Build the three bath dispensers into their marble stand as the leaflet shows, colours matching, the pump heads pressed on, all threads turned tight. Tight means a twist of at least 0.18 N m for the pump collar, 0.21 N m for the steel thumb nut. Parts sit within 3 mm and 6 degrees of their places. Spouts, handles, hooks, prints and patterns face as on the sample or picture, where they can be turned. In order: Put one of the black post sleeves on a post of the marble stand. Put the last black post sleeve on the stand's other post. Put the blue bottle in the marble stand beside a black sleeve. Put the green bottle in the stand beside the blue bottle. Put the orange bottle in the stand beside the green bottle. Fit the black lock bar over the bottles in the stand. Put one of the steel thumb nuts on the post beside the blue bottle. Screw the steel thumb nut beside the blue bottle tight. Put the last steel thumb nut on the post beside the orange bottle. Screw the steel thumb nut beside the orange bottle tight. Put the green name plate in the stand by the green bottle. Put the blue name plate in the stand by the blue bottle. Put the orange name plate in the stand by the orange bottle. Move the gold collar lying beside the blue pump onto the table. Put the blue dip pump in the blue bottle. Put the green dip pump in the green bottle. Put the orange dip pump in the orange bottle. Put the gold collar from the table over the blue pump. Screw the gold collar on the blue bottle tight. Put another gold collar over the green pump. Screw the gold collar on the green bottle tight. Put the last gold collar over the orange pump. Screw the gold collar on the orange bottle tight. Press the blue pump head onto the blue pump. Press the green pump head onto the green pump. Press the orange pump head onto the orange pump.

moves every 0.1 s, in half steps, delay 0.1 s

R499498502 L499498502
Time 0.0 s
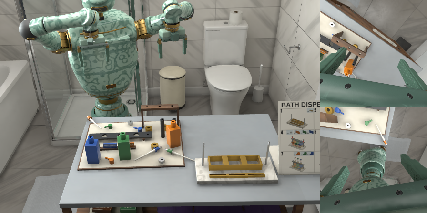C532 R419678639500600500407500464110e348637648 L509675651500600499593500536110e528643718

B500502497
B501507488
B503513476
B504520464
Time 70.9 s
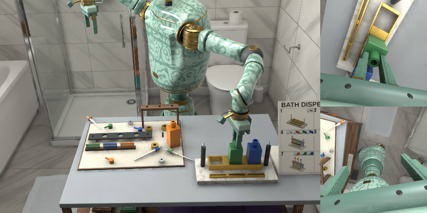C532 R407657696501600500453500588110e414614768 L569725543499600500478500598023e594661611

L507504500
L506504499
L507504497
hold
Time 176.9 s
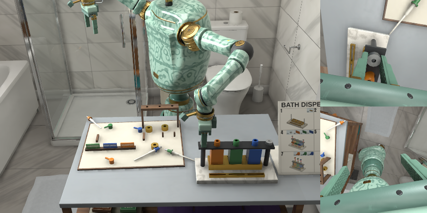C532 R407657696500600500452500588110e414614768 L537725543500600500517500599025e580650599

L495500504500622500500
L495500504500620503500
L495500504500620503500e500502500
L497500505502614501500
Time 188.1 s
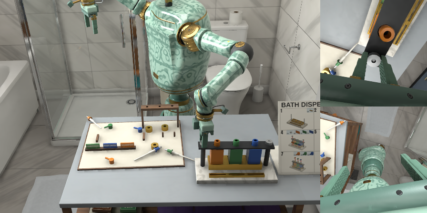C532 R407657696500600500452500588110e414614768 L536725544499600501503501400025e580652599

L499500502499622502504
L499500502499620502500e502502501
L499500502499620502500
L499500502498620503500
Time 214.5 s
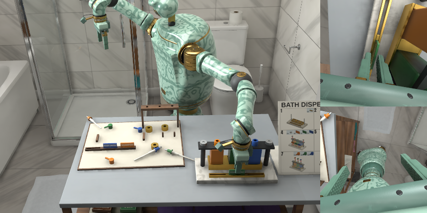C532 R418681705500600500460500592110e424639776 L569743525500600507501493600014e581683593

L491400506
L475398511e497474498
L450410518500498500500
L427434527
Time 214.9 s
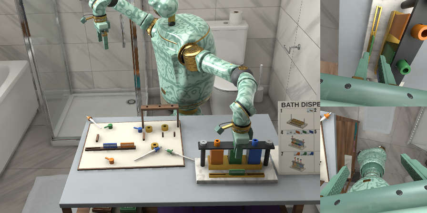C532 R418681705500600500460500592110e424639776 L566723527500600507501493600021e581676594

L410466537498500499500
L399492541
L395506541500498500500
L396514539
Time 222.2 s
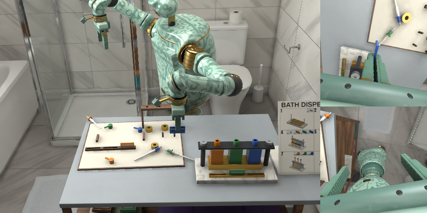C532 R418681705500600500460501592110e424639776 L514711551499600504499496600004e569682586

L606496465e551474532
L606496465e549468535
L604496464500500500500e538468529
L603496463
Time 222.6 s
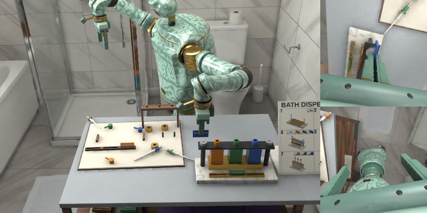C532 R418681705500600500460500592110e424639776 L537711543500600505500495600004e581677593

L604498464
L606498465501500498500
L606498465
L603500465
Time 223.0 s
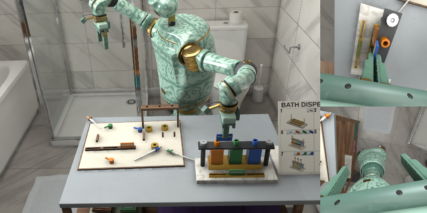C532 R418681705500600500460501592110e424639776 L559711535499600506501494600004e585672598

L603512465e493500493
L598528466501502498500
L582554470
L565578478
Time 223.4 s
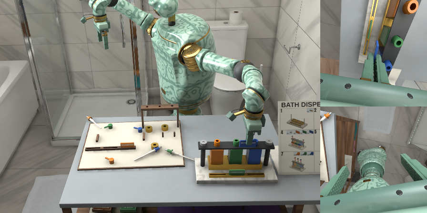C532 R418681705500600500460501592110e424639776 L580715528499600507501493600004e584671596

L542592486
L520592492
L507578497
L501560498
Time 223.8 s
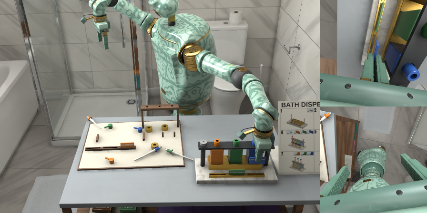C532 R418681705500600500460501592110e424639776 L587734525500600507501493600004e581678594

L500544500e500524497
L500532500
L500518500
hold
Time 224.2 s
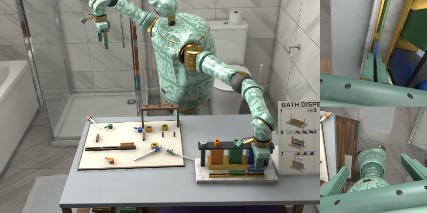C532 R418681705500600500460500592110e424638776 L588743525500600507501493600004e581683593

hold
hold
hold
L502504501
L502508504502500501500
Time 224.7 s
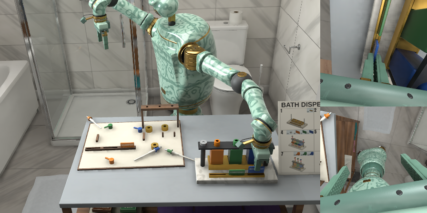C532 R418681705500600500460500592110e424639776 L587743525500600507501493600004e581683593

L500510503
L500508500
L500508500
L500508500
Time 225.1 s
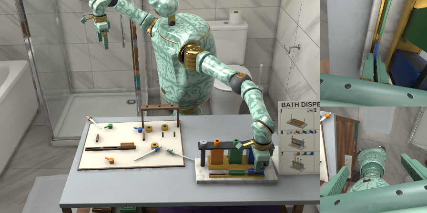C532 R418681705500600500460500592110e424639776 L588745525500600508502492600004e581684593

L502508501
L502508501
L502510501
L499510502
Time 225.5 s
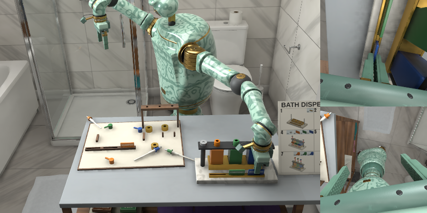C532 R418681705500600500460500592110e424639776 L588747525500600508502492600004e580685593

L499506502
L500500500
hold
hold
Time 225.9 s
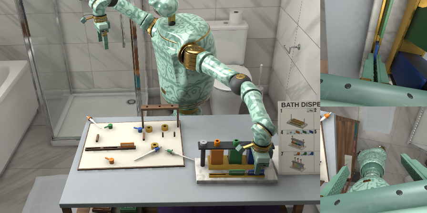C532 R418681705500600500460500592110e424639776 L588748525500600508501492600004e580685593

hold
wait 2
L500500503500500500510
hold
hold
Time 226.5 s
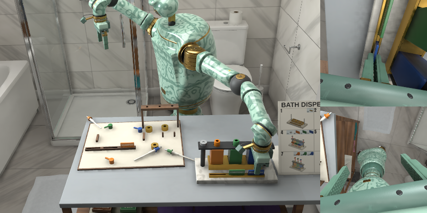C532 R418681705500600500460500592110e424639776 L588748525500600507501493600006e580685593

L500498500
L500490500
L500476500
L500452500
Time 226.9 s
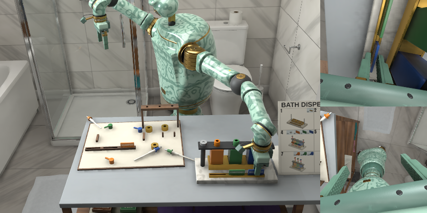C532 R418681705500600500460500592110e424639776 L588747525500600508501492600014e580685593

L502428501
L495408504500500500507
L488394506
L469398512e510462514
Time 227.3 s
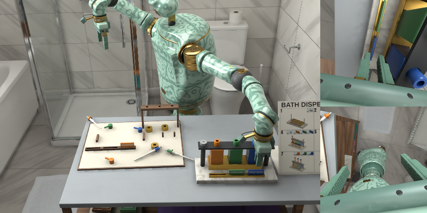C532 R418681705500600500460500592110e424639776 L587733525500600507501493600021e581679594

L445412522498500499500e521470519
L422436530e524478522
L405464540e522494518
L393488544499498502500
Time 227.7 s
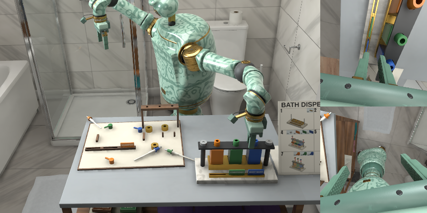C532 R418681705500600500460500592110e424639776 L577715530501600506501494600021e585672597

L394504545
L394510545
L390512544
L390512544499500502500
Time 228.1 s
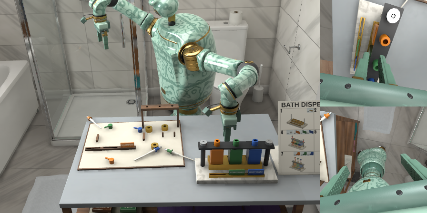C532 R418681705500600500460500592110e424639776 L555714539501600505500495600021e588674599

L392512546e478524479
L392512546e468526472
L390510544499498502500
L393510544
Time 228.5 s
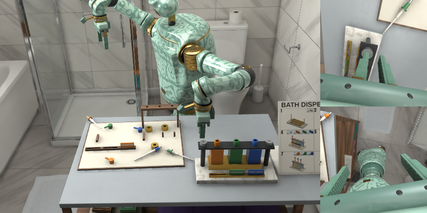C532 R418681705500600500460500592110e424638776 L532717548500600504500496600021e583678595

L395510543
L393512544
L393512544499500502500
L395510543
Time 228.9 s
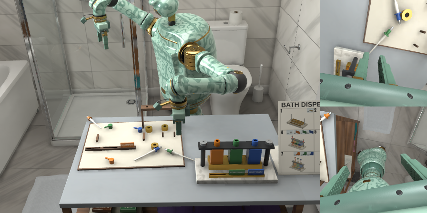C532 R418681705500600500460500592110e424638776 L509719557500600503500497600021e572680588

L395510543499498502500
L393510544
L394510542497500500500
L397514542497500500500
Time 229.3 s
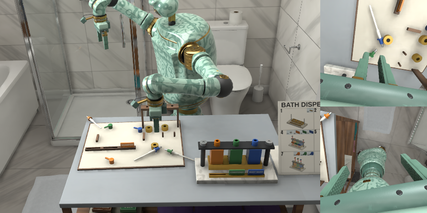C532 R418681705500600500460500592110e424638776 L487721567500600502498498600021e556681582

L398520543
L405534540
L417552534499498502500
L439562523
